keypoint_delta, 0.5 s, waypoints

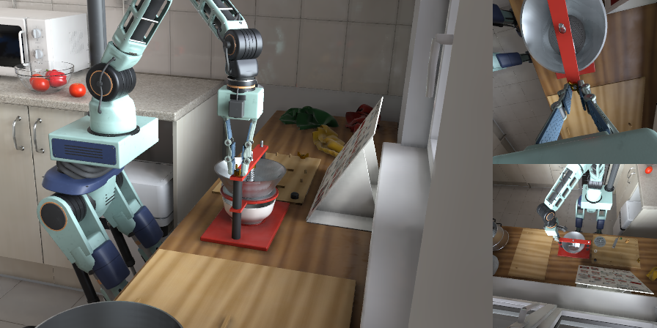R -3 460 1244, -1 100 -1, 98 0 -20, 17. Base. Camera 663, 1 34 94, 100 -3 0

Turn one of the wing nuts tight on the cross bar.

R499500500530501522471500479 B500500500
